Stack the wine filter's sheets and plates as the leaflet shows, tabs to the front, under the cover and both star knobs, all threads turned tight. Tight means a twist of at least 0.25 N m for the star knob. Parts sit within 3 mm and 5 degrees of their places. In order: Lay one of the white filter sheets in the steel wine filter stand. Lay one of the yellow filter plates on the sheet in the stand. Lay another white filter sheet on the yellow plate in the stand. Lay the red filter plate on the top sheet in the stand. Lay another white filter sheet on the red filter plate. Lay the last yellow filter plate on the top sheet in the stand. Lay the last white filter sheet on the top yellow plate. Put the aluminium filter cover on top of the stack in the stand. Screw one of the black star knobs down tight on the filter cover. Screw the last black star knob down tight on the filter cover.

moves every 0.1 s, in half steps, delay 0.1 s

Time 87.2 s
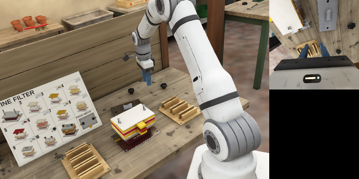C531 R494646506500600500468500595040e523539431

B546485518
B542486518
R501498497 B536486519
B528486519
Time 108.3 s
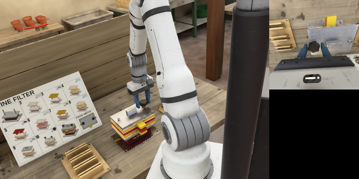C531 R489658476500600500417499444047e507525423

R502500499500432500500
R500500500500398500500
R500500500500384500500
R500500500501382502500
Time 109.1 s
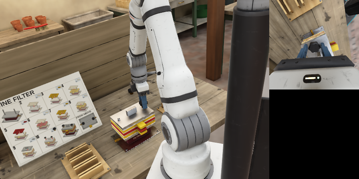C531 R489658476500600500533500406047e507524423

R502500499498382501500
R500498500500382500500
R500500500500382500500
R500500500498382501500
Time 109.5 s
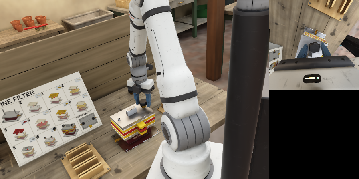C531 R489658476500600500592500460047e507524423

R500500500498382501500
R500500500501382502500
R500500500501382502500
R500500500500382500500
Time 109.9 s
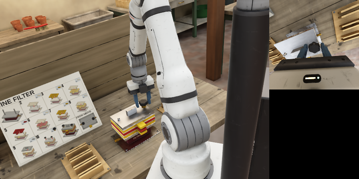C531 R489658476500600500591500541047e507524423

R500500500500382500500
R500500500500382500500
R500498500498382501500
R500498500498382501500
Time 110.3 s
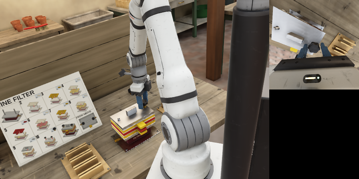C531 R489658476500600500532500595047e507524423

R500500500501382502500
R502500499501382502500
R500500500500384500500
R500500500500384500500
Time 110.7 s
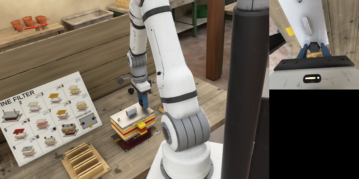C531 R490658476500600500453500588047e507524423

R500500500500382500500
R500500500501382502500
R500500500499382503500
R500500500498406501500
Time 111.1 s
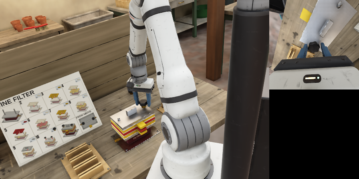C531 R489658476500600500403500526047e507524423

R500500500500450500500
hold
hold
hold
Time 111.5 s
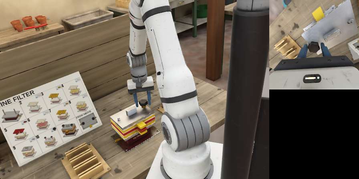C531 R489658476500600500400500493047e507525423

R500498500500500500482
hold
hold
hold
hold
